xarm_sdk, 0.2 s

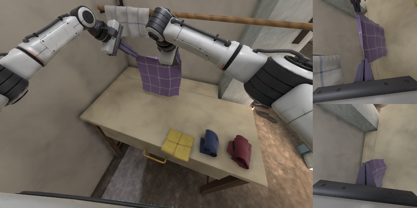R 676 -44 1069, 60 -31 -74, -72 19 -67, 2. L 737 181 1068, 53 -46 -71, -72 19 -67, 2. Base. Head 6 49. Camera 148 8 1358, 66 7 -75, 10 -100 0
right.set_servo_cartesian([675.6, -44.1, 1069.1, -137.8, -6.1, -110.5])
right.set_gripper_position(14)
left.set_servo_cartesian([736.9, 181.2, 1067.9, -136.5, -13.4, -117.3])
left.set_gripper_position(12)
base.move(0.0, 0.0, 0.0)
head.move(5.7, 48.7)

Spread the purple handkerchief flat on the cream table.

right.set_servo_cartesian([675.5, -44.4, 1069.1, -137.8, -6.1, -110.5])
right.set_gripper_position(0)
left.set_servo_cartesian([736.7, 181.7, 1068.0, -136.6, -13.3, -117.1])
left.set_gripper_position(0)
base.move(0.1, 0.0, 0.0)
